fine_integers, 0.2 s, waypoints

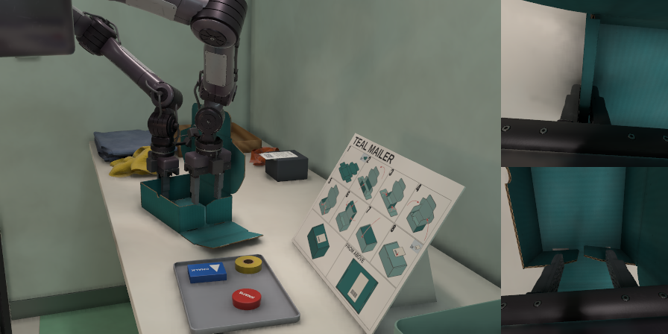R 423 -132 82, 0 11 -99, 100 5 1, 57. L 410 90 27, 0 5 -100, -2 -100 -5, 12. Base. Camera -249 -1268 535, 56 78 -27, 82 -58 1
42261,-13174,8247,-21186,-22182,-1214,5687,40958,8951,2706,-30891,309,-9,1181,0,0,0

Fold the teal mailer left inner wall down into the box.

42173,-13457,7312,-21152,-22118,-1111,5762,41043,9393,2236,-30535,344,10,951,7,0,-4
